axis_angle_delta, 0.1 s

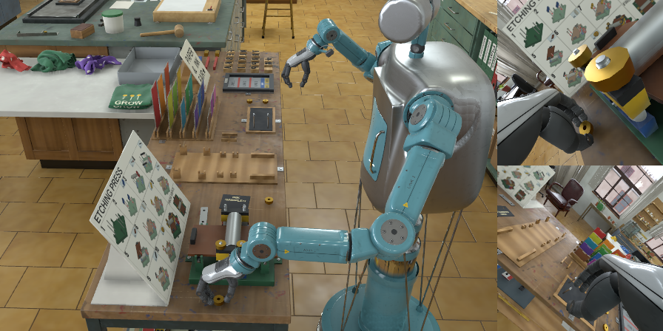R 345 -420 210, 0 0 -100, 100 0 0, 27, tips 14 26 124, 21 68 125, 4 68 125. L 562 453 13, 0 0 -100, -100 -1 0, 23, tips 15 -28 124, 24 -66 125, 6 -66 125. Base. Camera 461 1332 949, 3 -85 -53, -100 -3 0

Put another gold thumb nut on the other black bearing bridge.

right gripper: 2.7; thumb: 0.0 0.0 0.0; index: 0.0 0.0 0.0; middle: 0.0 0.0 0.0
left position: 0.0 -0.1 -0.3; gripper: 1.5; thumb: 0.1 -1.0 -0.3; index: -0.1 0.4 -0.1; middle: 0.0 0.4 -0.2
base: 0.0 0.0 0.0
